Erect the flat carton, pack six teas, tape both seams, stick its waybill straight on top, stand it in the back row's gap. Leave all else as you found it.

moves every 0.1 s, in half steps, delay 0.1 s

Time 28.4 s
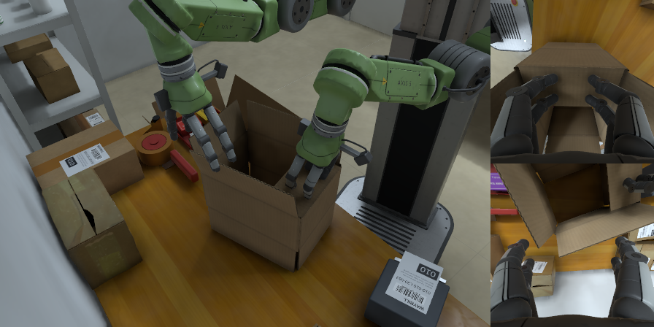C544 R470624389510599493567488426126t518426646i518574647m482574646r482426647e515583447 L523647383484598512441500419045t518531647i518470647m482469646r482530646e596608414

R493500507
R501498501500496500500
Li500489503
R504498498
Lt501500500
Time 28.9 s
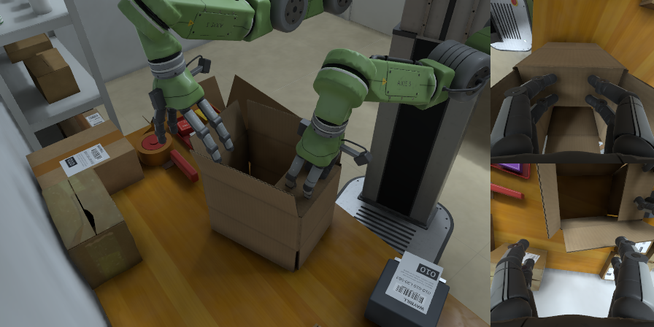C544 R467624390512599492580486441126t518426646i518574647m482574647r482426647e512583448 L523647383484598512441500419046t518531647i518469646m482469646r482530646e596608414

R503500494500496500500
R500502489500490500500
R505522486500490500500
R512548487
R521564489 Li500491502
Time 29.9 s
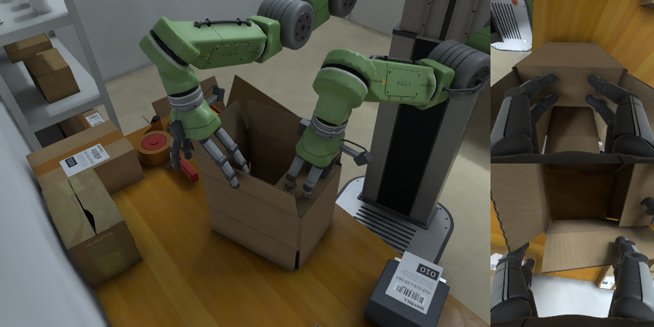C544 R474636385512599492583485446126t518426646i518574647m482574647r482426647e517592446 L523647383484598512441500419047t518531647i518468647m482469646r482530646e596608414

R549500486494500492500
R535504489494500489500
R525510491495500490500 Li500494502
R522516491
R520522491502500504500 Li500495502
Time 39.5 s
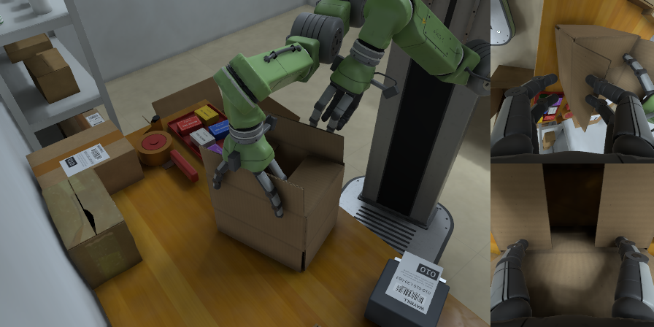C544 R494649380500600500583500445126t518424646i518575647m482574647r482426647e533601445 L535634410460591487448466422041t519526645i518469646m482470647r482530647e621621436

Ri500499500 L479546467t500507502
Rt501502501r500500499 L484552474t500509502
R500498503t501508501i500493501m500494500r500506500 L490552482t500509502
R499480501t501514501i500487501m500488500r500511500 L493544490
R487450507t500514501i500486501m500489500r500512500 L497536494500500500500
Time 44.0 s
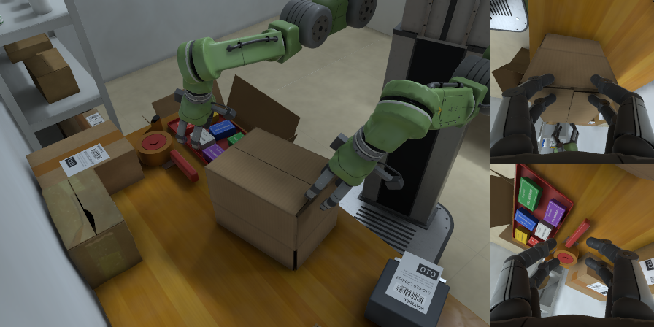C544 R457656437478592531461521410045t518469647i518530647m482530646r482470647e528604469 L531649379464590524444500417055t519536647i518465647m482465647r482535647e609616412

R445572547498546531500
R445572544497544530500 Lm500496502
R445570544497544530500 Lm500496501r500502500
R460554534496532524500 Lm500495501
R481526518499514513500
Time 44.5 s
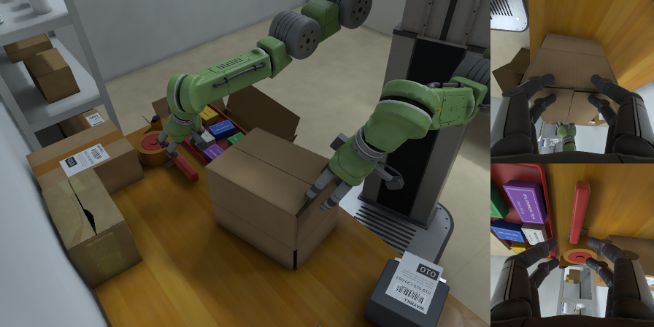C544 R442674450471586541424505436045t518469647i518530647m482530646r482470647e522611469 L531649379464590524444500417055t519536647i518465647m482466647r482535647e609615412

hold
R501500499
Lm500495502
R500520497499500501500 Lr500502501
R498552496499502501500
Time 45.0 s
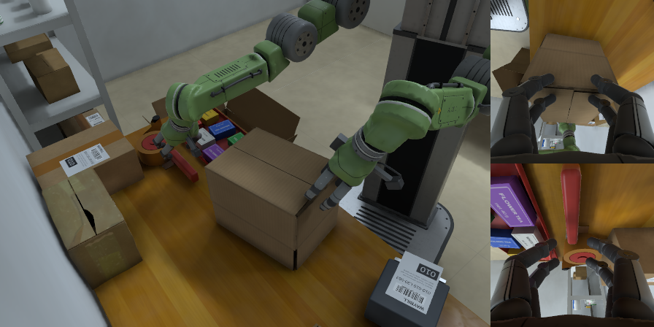C544 R440677452469585543420500441045t518469647i518530647m482530646r482470647e521612470 L531649379464590524444500417055t519536647i518465647m482465646r482535646e609615412

R498570496 Lm500494502
R499564499
R500544500
R500524500 Lm500494502
R500510500
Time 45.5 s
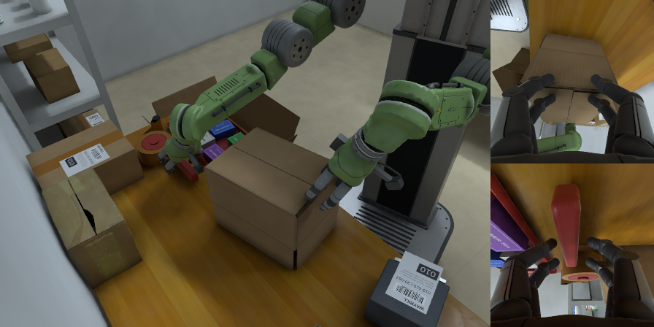C544 R439691451469585543419500441045t518469647i518530647m482530646r482470647e518614467 L530649379464590524444500417055t519536647i518465647m482465646r482535646e609615412

R500502500
hold
Lm500493502
Rt500505500i500495500m500496500r500505500
hold
Rt500505500i500495500m500496500r500505500 Lr500503502
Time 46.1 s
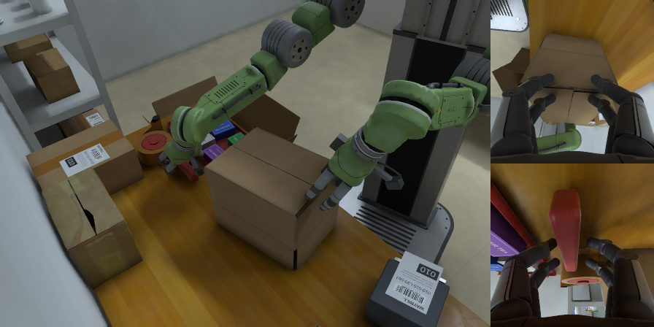C544 R439693451469585543419500441041t518472647i518528647m482529646r482472647e518614467 L531649379464590524444500417055t519536647i518465647m482465646r482535646e609615411

Rt500505500i500495500m500496500r500505500
Rt500505500i500495500m500496500r500505500
Rt500505500i500495500m500496500r500505500 Lm500493502
Rt500505500i500495500m500496500r500505500 Lr500504501
Rt500505500i500495500m500496500r500505500
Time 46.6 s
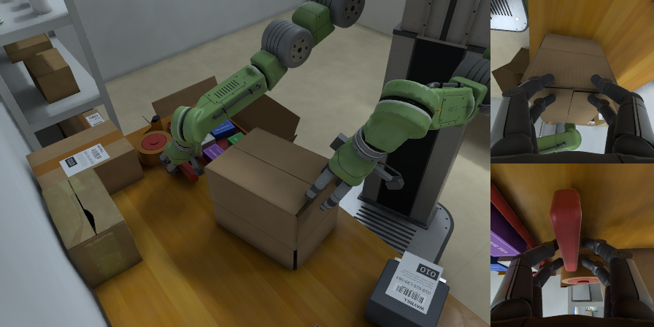C544 R439693451469585543419500441027t518479647i518522647m482523646r482478647e518614467 L531649379464590524444500417055t519536647i518465647m482465647r482535647e609616412

Rt500505500i500495500m500496500r500506500
Rt500505500i500495500m500496500r500506500
Rt500499500i500499500m500496501r500501500 Lm500492502r500505501
Ri500500499m500496500
Rt500507498i500490497m500493498r500510497 Lr500505500
Rt500519493i500475489m500478490r500527488
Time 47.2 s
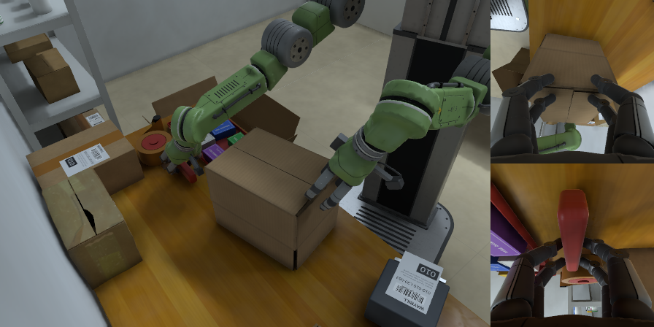C544 R439692451468585543419499441021t518482647i518519647m482518647r482482648e518614467 L531649379464590524444500417055t519536647i518465647m482465647r482535647e609615412

Rt500528486i500462479m500465480r500539477
Rt500529484i500459475m500462476r500541474
hold
Ri500459475
R500488500 Lm500491502r500505501
R500470500
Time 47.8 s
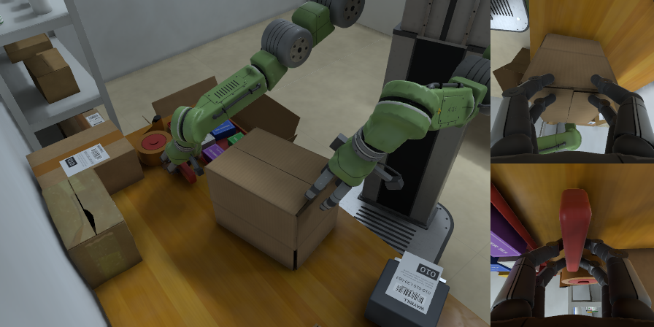C544 R440693451469585543419500441015t518486646i518517646m482516646r482485646e518614467 L531649379464590525444500417055t519536647i518465647m482465647r482535646e609615411

R500446500
R500424503
R500410500501502501500 Lm500492501
R500406500
R500406500
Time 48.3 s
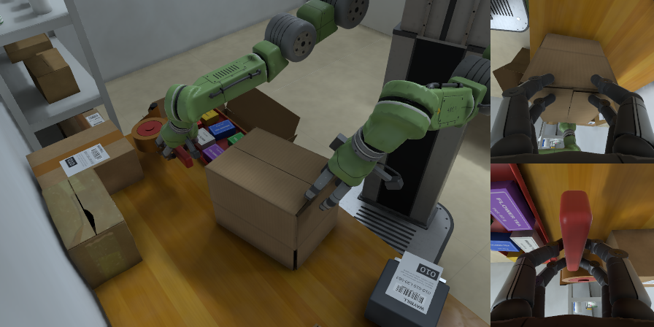C544 R440676451469586542419500442015t518486646i518517646m482517646r482485646e521612469 L530649379464590525444500417055t519536647i518465647m482464647r482536646e609615411

R500408500
R500428500
R500462500
hold
R500496500 Lm500492502
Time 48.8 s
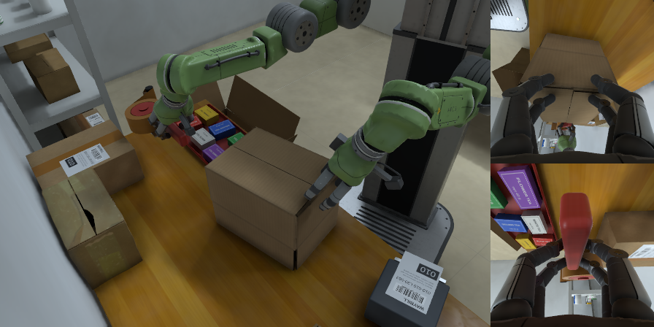C544 R440660451470586542419500442015t518486646i518517646m482517646r482485646e521606470 L530649379464590524444500417055t519536647i518465647m482464646r482536646e609615412

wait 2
L502518507
L504518504 B500499500
L510518501 B500496500
L514518497 B500493499
L518518492 B500490499
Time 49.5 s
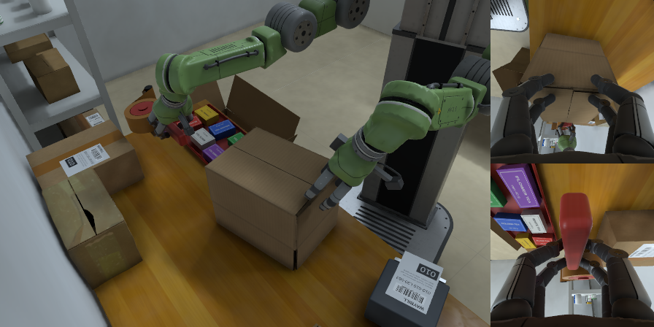C544 R439660452470585542419500442015t518486646i518517646m482517646r482485646e521606470 L530649379464590525444500417055t519536647i518465647m482464646r482535646e609615412

L522518491 B500489499
L525518488497498497500r500506502 B500487499
L528518485 B500486498
R503496500503500503500 L529518484 B500484498
L529518484m500493502r500506501 B500485498
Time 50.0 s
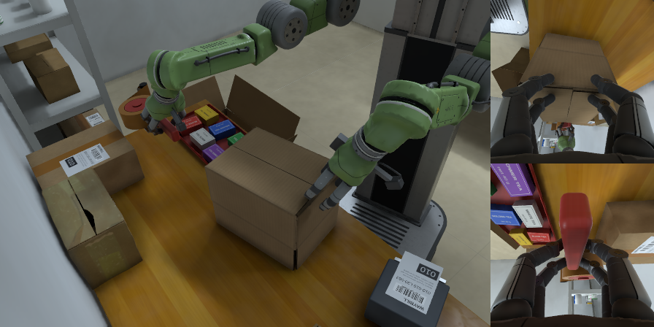C544 R433660457470585543418500442015t518486646i518517646m482517646r482485646e516606474 L530649379464590524444500417055t519536647i518465647m482464647r482535647e606616415

R500498500 L528518485 B500485498
L525518488498498496500 B499486498
L524518489m500494502 B499487499
L521518492 B500490499
L515520495 B500493499
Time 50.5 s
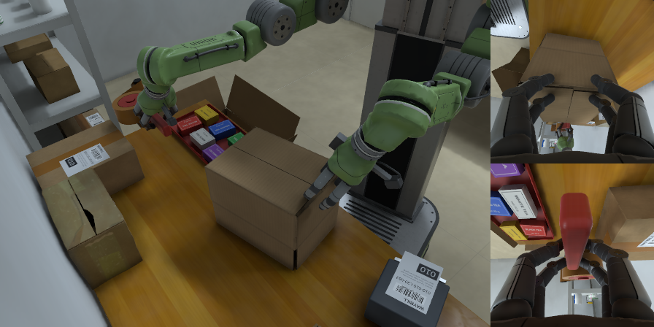C544 R427660463470585543418500443015t518486646i518517646m482517646r482485646e510606480 L530649379464590524444500417055t519536647i518465647m482463647r482537647e603616418

L511520497m500495501 B500495499
Lr500503500
hold
hold
R504488496497524506500 L501508499500500500500m500496502
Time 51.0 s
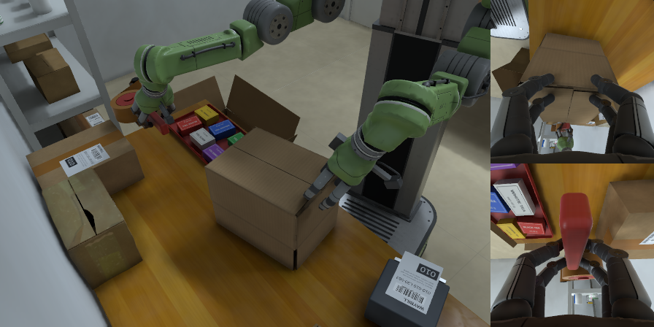C544 R426660464470585543418500443015t518486646i518517646m482517646r482485646e508606481 L530649379464590524444500417055t519536647i518465647m482463646r482537647e602616419

R506480497489548509500 L503516500r500502501
R506474497483560512500e471470490 Lm500497501
R507476498481562512500e473476497 L504518504m500499501
R507474498476560511500e477486504 Lm500500501e499508504
R507474496473558511500e482484510 Lm500500501r500501501
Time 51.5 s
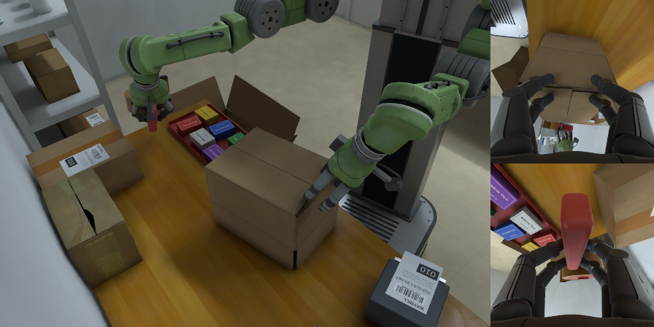C544 R427656463483590541402488485015t518486646i518517646m482517646r482485646e503600480 L530649379463589525444500417055t519536647i518465647m482461647r482537647e602616418

R508476497472556509500e488484516 Lm500501501
R507476498472552507500 Lr500501500
R507478498469550504500e492490526 Lm500502501r500501500
R507478498465548502500e497500530 Lr500501500
R507478501462546503500 Lm500502500r500499500
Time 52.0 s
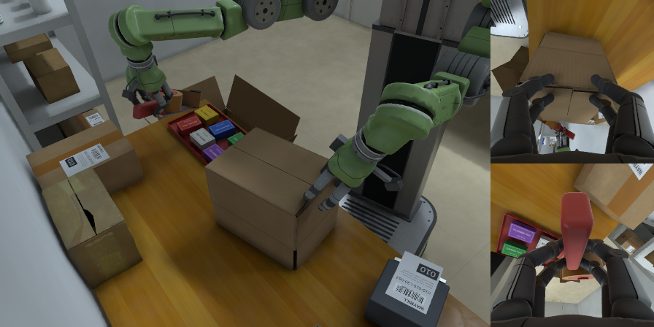C544 R429651462493598519408487537015t518486646i518517646m482517646r482485646e501597485 L530649379463589525444500417055t519536647i518465647m482462647r482537647e602615418

R507478501460546501500 Lm500503500
R507480501459544497500
R508480500455542496500 Lm500504501
R510484501453538494500t500527486r500539476 Lr500498501
R510488501452536493500 Lm500505501
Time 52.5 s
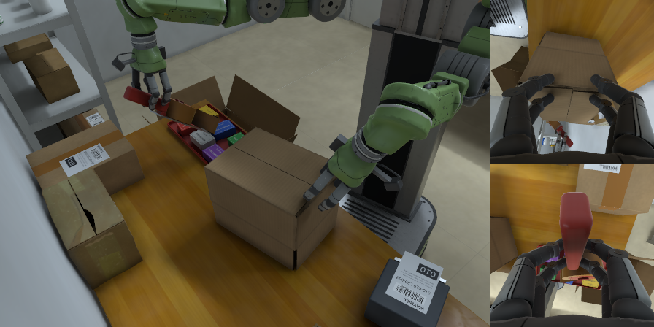C544 R430646461494598480431510571015t518486646i518517646m482517646r482485646e505598496 L530649379463589525444500417055t519536647i518465647m482462646r482537646e602615419

R507490501449532493500 Lr500497501
R508494500447530492500 Lm500506501
R508494500447526492500 Lr500496500
R508496500447524492500t500527485i500458473 Lm500507500
R508496500443520490500
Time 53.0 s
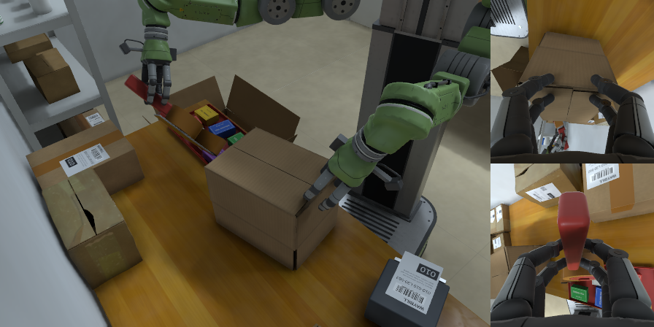C544 R432644460489579439453550573015t518486646i518517646m482517646r482486646e514604508 L530649379463589525444500417055t519536647i518465647m482462647r482537647e602615418

R508496500442516489500 Lm500507500r500495500
R508496500440512491500i500459474m500462477r500538476 Lm500508500
R510498498439510492500
R514504494443506493500 Lm500508500r500494500
R518510490453502494500
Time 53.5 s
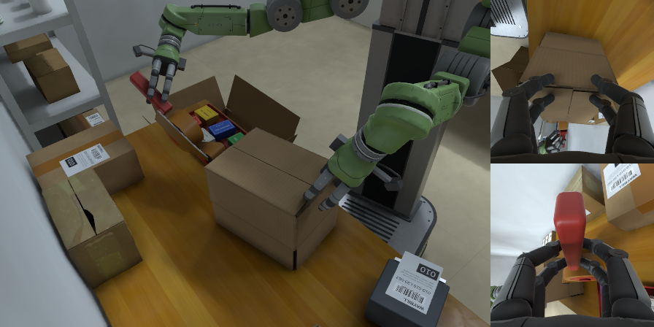C544 R433643459483538409466584541015t518486646i518517646m482517646r482486646e520613514 L530649379463589525444500417055t519536647i518465647m482463647r482537647e602615418

R514508491472502495500 Lm500509500
Lr500493499
R501496499496500499500
Lm500509500
hold
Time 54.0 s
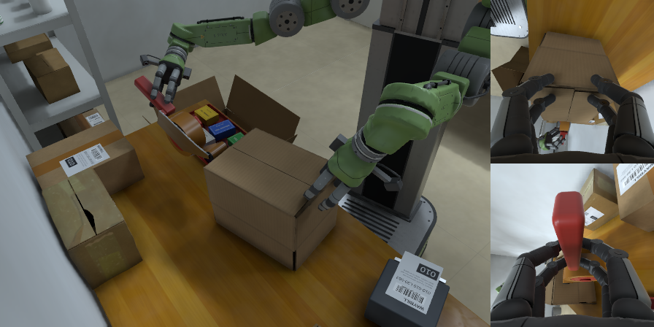C544 R435644458483522404468591526015t518485646i518516646m482517646r482486646e522617515 L530649379463589525444500417055t519536647i518465647m482465646r482534646e602615418

Lr500497500
R504496498497500497500
R504500498 L504514501r500498500
R501508499e497516500 Le499516504
R501516499e497524500 Lm500506500r500499501e499522501
R503520500e500526500 Le499522501
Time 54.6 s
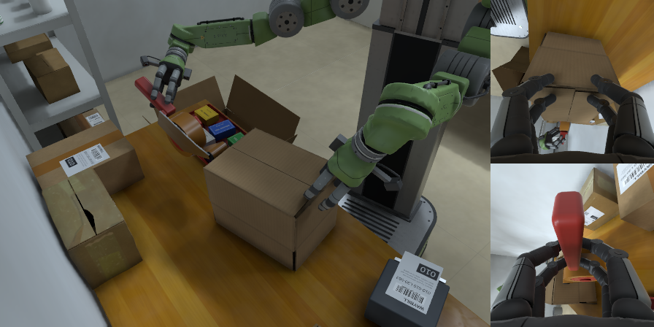C544 R435645458483521404468591526015t518485646i518516646m482517646r482486646e522618515 L530649379463589525444500417055t519536647i518465647m482466646r482533646e602616418

R503516500e500520500 L504516501r500499501e500518503
R501510499e497516500 Lr500500501
Re497506500 Lm500505501
Lm500504501r500500501
Lr500501501
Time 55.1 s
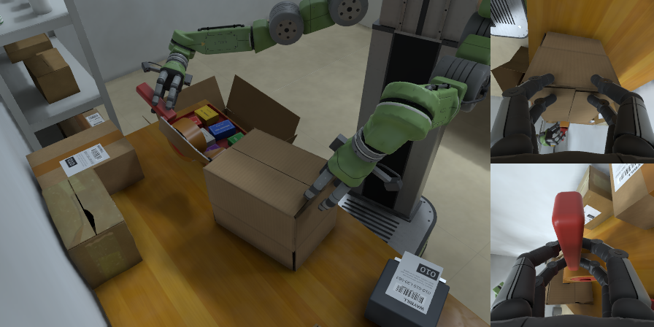C544 R435649458483521404468591526015t518485646i518516646m482517646r482486646e522623515 L530649379463589525444500417055t519536647i518465647m482466646r482534647e601618418

Lr500501500
Lm500503501
R504486501 Lr500502500
R506470503501500499500 Lm500502501
R515468490 L499522501496506496500
R529482469499498499500 L489528503496516493500m500501501
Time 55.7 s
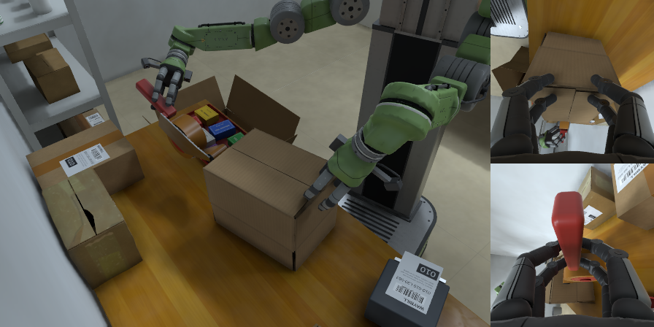C544 R436645458483522404468591527015t518485646i518516646m482517646r482486646e522622515 L530649379463589525444500417055t519536647i518465647m482467646r482534646e601618418

R534494461497498497500 L487532505496518493500r500502501
R529494467 Lm500499502
R518488481 L497532506497502494500
R508482491t501529484i500461476m500462479r500537477 Lm500498502
R504474496i500463478m500463480 Lm500497503
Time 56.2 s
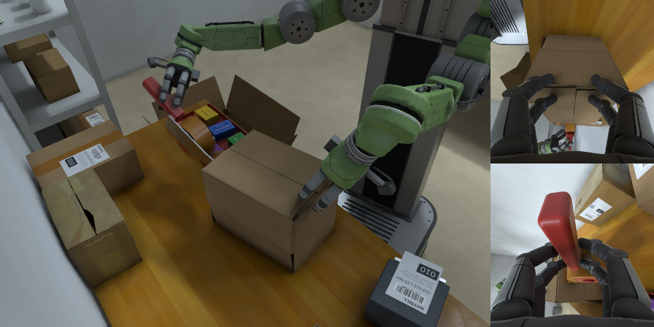C544 R442642452484522404468591527015t517484647i518514645m482517645r482486647e529622514 L528649378467590527437500423055t519536647i518465647m482468645r482535646e598616416

R501466496 Lm500496503
R501460496 Lm500495503
R501456496
R500454497e497496500 Lm500494503r500502502
R499450499e494498500
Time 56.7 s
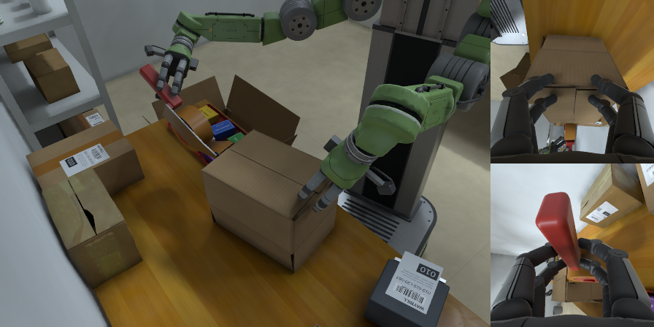C544 R442633452484523404468591527015t518484647i518515645m482517645r482486647e529620513 L528649378467590527437499423055t519536647i518465647m482467645r482535646e598616415

R511432488507500510500 Lm500493504
R532404472526498533500 Lm500492504
R552390456540498548500 Lr500503502
R566392447544500555500 Lm500492504
R575408438544500555500t501530483r499539476 Lm500491504
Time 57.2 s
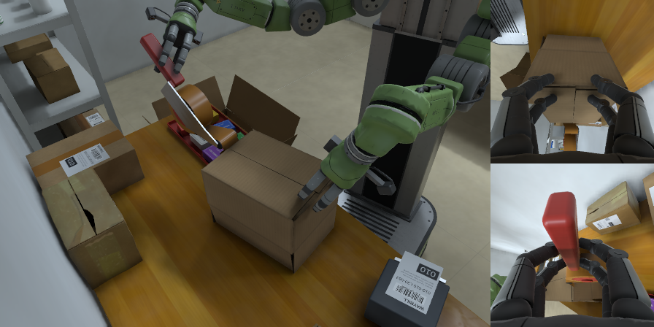C544 R450612445477538410446572544015t518484647i518515645m482517645r482485647e534616512 L528649378467590527437500423055t519536647i518465647m482467646r482534647e598616415

R581418431544500555500 Lm500491503r500504502
R588430424544498555500 Lm500490503
R595444419544498555500 Lm500490503
R573464440531498540500 Lm500490503r500506501
R535482472513498518500 Lm500490503
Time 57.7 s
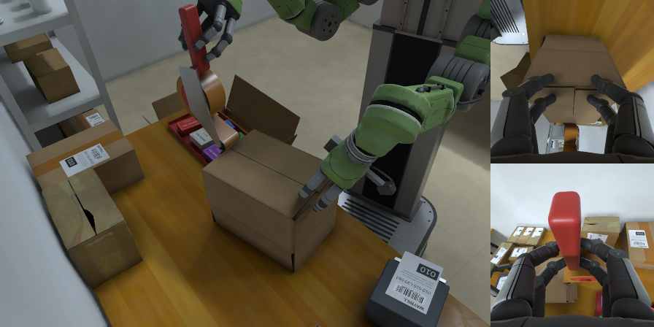C544 R473594427453553430423515563015t518485646i518516645m482516645r482485647e542617505 L528649378467590527437500423055t519536647i518465647m482466646r482533647e598616415

Lr500507501
R496500502500500500500 Lm500489503r500508501
Re469540468
hold
Lm500488503r500509501
R497500500501500501500
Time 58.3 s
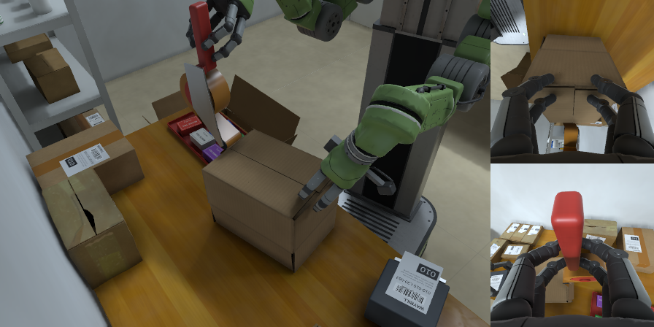C544 R475593425451553431423510563015t519485646i518516646m482516645r482485647e543617503 L528649378467590527436500423055t519536647i518465647m482466646r482533647e598616415

R501504496 Lr500510501
R517516485 Lm500487503
R529528475 Lr500511501
R532528472
R529518475 Lm500486503
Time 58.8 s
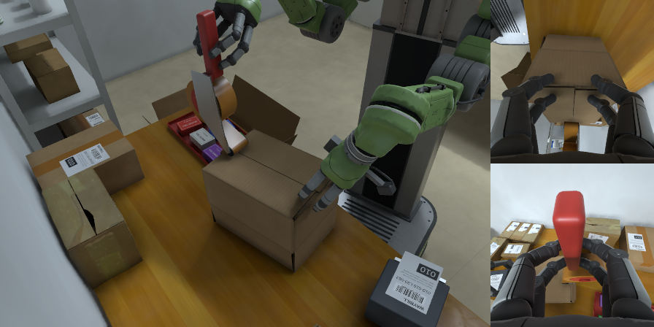C544 R479596422450553431423509563015t519486646i518517646m482516645r482485647e545619503 L528649378467590528436500423055t519536647i518465647m482466646r482535646e598616415

R533514471i500460476r500539475
R543512460
R550508453t499526486i500458475m500462478
R552508450 L502526504m500485503
R555506450 L514500494
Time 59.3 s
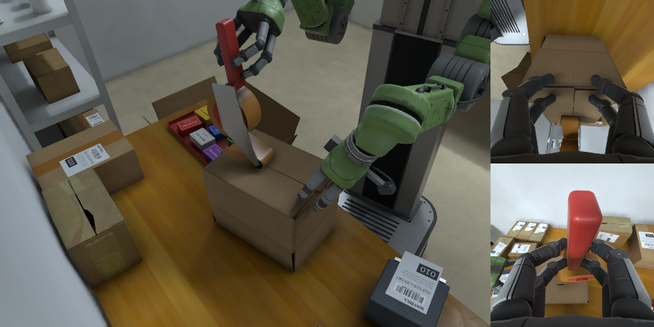C544 R490598413450553431423510563015t519488645i518519647m482518646r482486646e547620502 L528649378467590528436500423055t519536647i518465647m482465646r482536646e598616415

R555508450 L535474478496496493500t500503500i500497500m500483501r500511501
R558506450t500525486i500457474r500537478 L565460451487482482500t500509500i500491500m500483498r500514500
R564504453e504526446 L588456432481468471500t500514500i500486500m500493498r500509499e523436502
R567502456i500456473m500460477e505528442 L598462428481462465500t500517500i500482500m500495498r500509499
R562502454 L598466425482462464500t500518500i500481499m500494499r500510499
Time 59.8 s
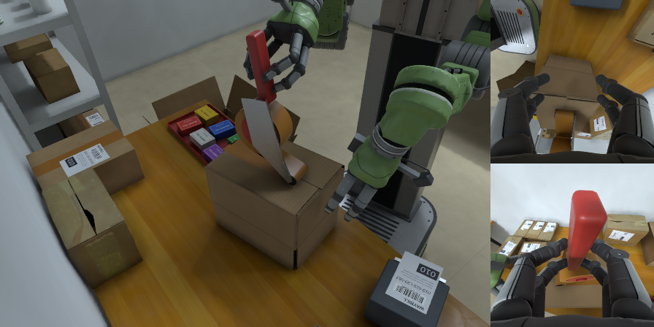C544 R505598400451553431423510563015t519488645i518519647m482518646r482487645e549621495 L543642367478596516449503414075t519546647i518455647m482444647r482552647e601608415

R558504453 L597466423480460462500t500517500i500481500m500489500r500514500
R555504456 L588470429481462465500t500518500i500481500m500485500r500517500
R544502465499498499500 L554480457488478478500i500486500m500487500r500514500
R530504476496500496500 L521492487
R518510490493500493500i500456472m500461477r500536479 Lt499503500
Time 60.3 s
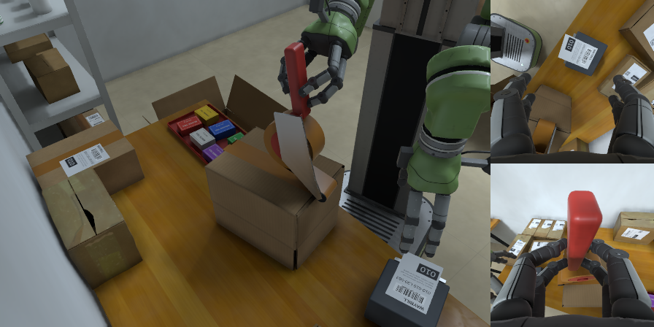C544 R519599388451554431423511563015t518488645i518519647m482518647r482487645e553621486 L563636350501600501475501403126t519572647i518427647m482428647r482573647e604598411

R511524500491500492500m500460476 L500496506
R510536498 L500496506499500499500
R513528495 L499498504499492499500
R517476491 L492496509500464500500
R507424496 L485494513500434500500
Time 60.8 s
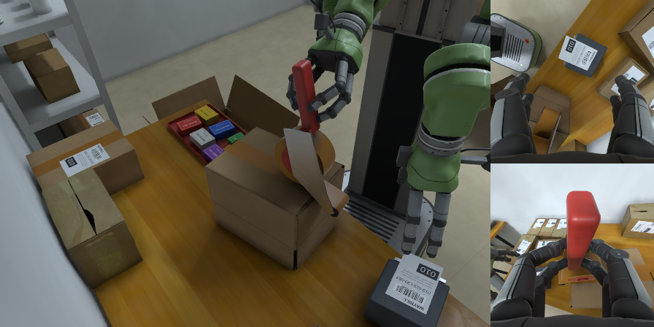C544 R522606386453553429424517563015t518488645i518519647m482518646r482487646e554624488 L563635351502600500477500403126t518574647i518426647m482426647r482574647e603597411

R461414524497500497500 L481490518500418500500
R413440558494498495500 L481490520500416500500e492488506
R374474579490500490500 L475490526500418500500e489498506
R358500584488500486500 L464494532500418500500e486502509
R353512584487500485500e468506528 L449498543500418500500e478504512
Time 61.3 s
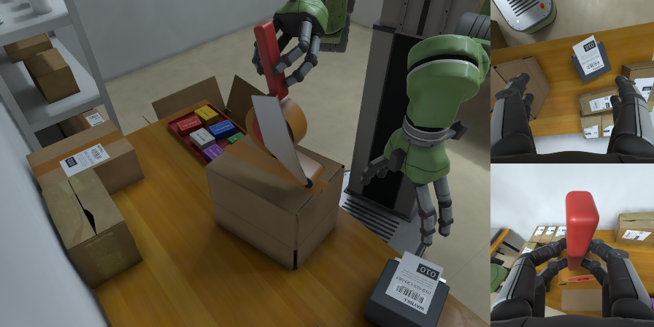C544 R504592396457552426425524561015t518487645i518518647m482518646r482487646e548619487 L557634355501600501551500414126t518574647i518426647m482426647r482574647e602593413

R357518582487502485500e471504525 L435502554500420500500e471506516
R361524586484502482500e459508547 L427504563500418500500e467500521
R370532592478500477500e462510546 L424504566500416500500e465496522
R379540600475500471500e463514545 L423506567501416501500e464500521
R386548604474502467500e462514541 L424508566500418503500e464498521
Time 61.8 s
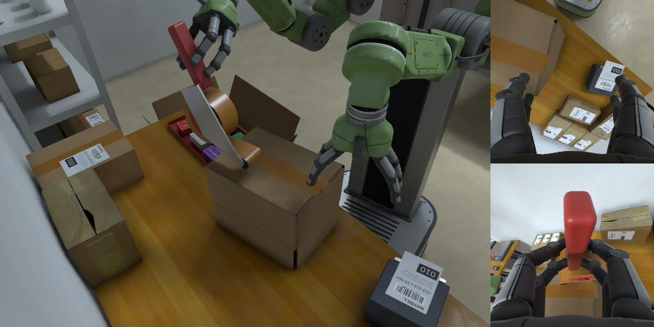C544 R467599418467547419431547555015t518487645i518518647m482518646r482487646e536621500 L539635370501600501596499472126t518574647i518426647m482426647r482574647e595593418

R386552607472502465500e454508537 L424512566500420503500e462502520
R384554608471502464500t500525486i500456471r500535479e444504536 L423516567500420500500e457504520
R390558605469502463500e439502536 L420522568500418500500e452508518
R403564601468502461500e437502534 L417524570500416503500
R424580596463502457500i500458472m500461477e464500521 L419526569500416503500e450512521
